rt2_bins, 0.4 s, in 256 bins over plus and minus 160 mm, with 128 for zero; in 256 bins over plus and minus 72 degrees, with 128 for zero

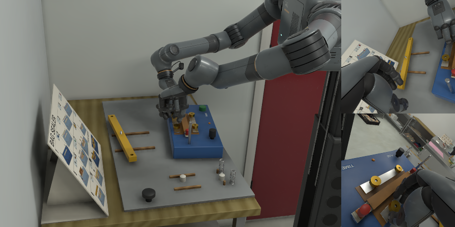R 501 -124 90, 0 0 -100, -38 93 0, 27, tips 17 25 123, 25 68 124, 6 69 124, -13 40 66. L 520 152 208, 0 0 -100, -82 57 0, 28, tips 17 -24 124, 26 -69 124, 6 -69 124, -13 -40 67. Base. Camera 591 1430 840, -4 -90 -44, -100 3 3

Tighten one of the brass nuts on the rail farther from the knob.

0 128 128 125 128 128 128 183 128 128 128 128 128 128 128 128 128 128 128 128 128 128 128 128 128 128 180 128 128 128 128 128 128 128 128 128 128 128 128 128 128 128
